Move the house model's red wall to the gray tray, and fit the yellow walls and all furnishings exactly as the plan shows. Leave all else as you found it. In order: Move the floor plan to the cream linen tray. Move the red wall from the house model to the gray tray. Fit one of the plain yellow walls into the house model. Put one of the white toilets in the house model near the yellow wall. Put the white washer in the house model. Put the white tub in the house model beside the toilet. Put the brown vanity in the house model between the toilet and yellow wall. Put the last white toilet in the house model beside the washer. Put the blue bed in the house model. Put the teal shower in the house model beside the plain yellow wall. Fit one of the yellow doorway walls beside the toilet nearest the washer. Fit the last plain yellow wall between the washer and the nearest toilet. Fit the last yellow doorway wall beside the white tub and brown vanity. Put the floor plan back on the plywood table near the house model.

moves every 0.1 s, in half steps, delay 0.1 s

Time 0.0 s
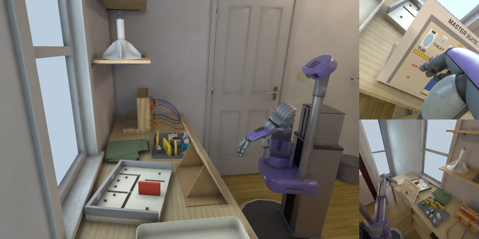C518 R584613471500600500400500508093t515490622i521603619m504605623r487605619l472601598e621577491

R500498502
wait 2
Re500500498
R500500502
Re500500500
Re498500500
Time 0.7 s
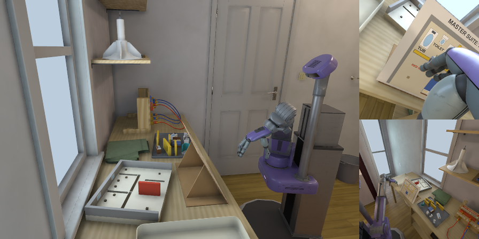C518 R584614471500600500400500508093t515490622i521603619m504605623r487605619l472601598e621577491

Re498498500
Re498498500
Re500498500
Re500498500
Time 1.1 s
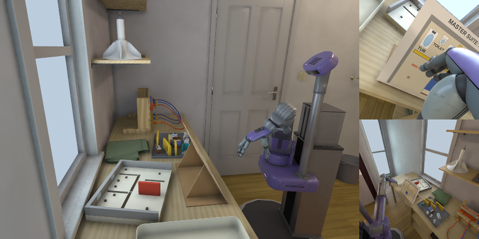C518 R584614471500600500400500508093t515490622i521603619m504605623r487605619l472601598e621577492

Re500498500
Re502496500
Re500498500
Re500498500
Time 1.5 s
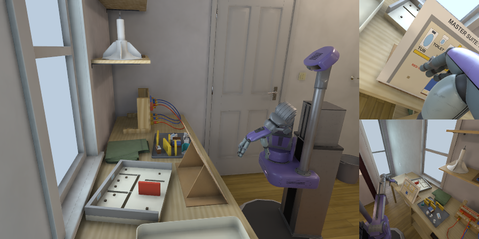C518 R584614471500600500400500508093t515490622i521603619m504605623r487605619l472601598e621576492

Re498498500
R498498502e500496500
Re500496500
Re500496500
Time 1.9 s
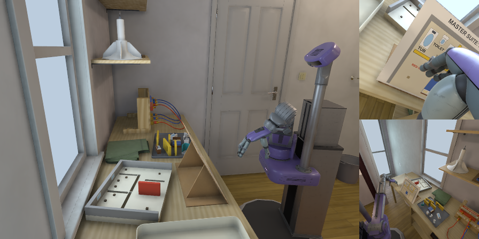C518 R584614471500600500400500508093t515490622i521603619m504605623r487605619l472601598e621576492

Re500496502
Re500498500
Re502496500
Re500494500
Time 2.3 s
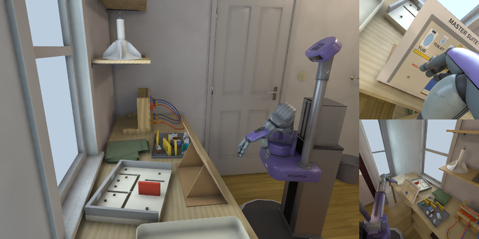C518 R584613471500600500400500508093t515490622i521603619m504605623r487605619l472601598e622575493

Re502494500
Re500496500
Re500494502
Re500496500
